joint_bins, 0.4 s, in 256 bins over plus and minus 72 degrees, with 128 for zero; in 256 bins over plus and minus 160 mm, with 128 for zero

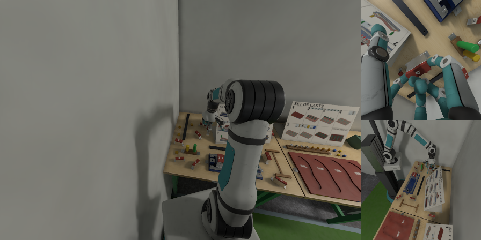R joints 18 20 106 1 53 -77, 549 -152 952, 2 1 -100, 52 85 1, 80, tips 0 -107 138, 33 -10 147, -9 -13 117, 13 -18 90, -34 -11 147. Torso joints 623. Base. Camera 22 168 1574, 70 -16 -69, -23 -97 0

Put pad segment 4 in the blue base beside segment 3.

147 114 148 128 123 86 131 128 128 128 128 128 128 128 128 128 128 128 128 128 128 128 128 128 128 128
